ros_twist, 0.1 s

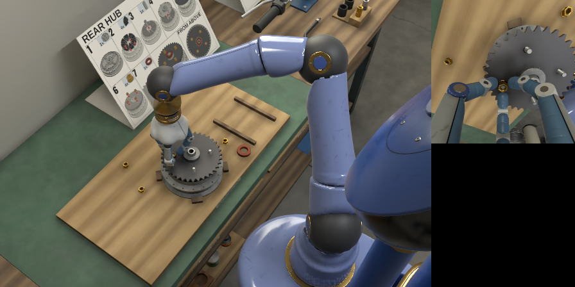R 486 27 113, 0 -1 -100, -100 -8 0, 20, tips 0 -18 146, 15 9 146, -16 9 147. Camera -63 538 1157, 37 -46 -80, -77 -63 0

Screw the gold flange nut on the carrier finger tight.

twist: {linear: {x: 0.000, y: 0.000, z: 0.000}, angular: {x: -0.04, y: -0.07, z: 0.49}}
gripper: {position: 0.020}
thumb: {thumb_x: 0.000, thumb_y: 0.000, thumb_z: 0.000}
index: {index_x: 0.000, index_y: 0.000, index_z: 0.000}
middle: {middle_x: 0.000, middle_y: 0.000, middle_z: 0.000}
